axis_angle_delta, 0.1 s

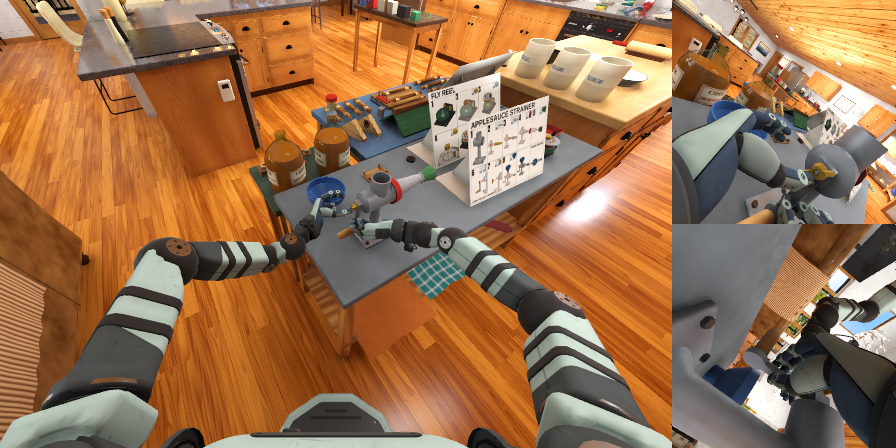R 622 -68 101, 82 50 -27, -51 86 3, 4, tips 13 31 105, 20 47 105, 5 48 105, -8 37 47. L 648 -24 160, 32 -95 0, -95 -32 0, 54, tips 12 0 104, 20 -68 105, 6 -67 105, -8 -34 55. Base. Head 0 50. Camera 132 -1 678, 64 0 -77, 0 -100 0

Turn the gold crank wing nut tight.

right position: 0.0 0.0 0.0; rotation: -0.92 0.36 -0.14 0.1; gripper: 0.0; thumb: 0.2 1.8 -0.7; index: -0.2 -1.1 -0.4; middle: -0.1 -0.8 -0.4; ring: 0.0 0.0 0.0
left position: 0.3 0.3 1.5; rotation: 0.47 -0.11 0.88 0.2; gripper: 4.3; thumb: -0.4 -1.2 0.0; index: 0.0 -0.1 0.0; middle: 0.0 0.0 0.0; ring: 0.0 0.0 0.0
base: 0.0 0.0 0.0
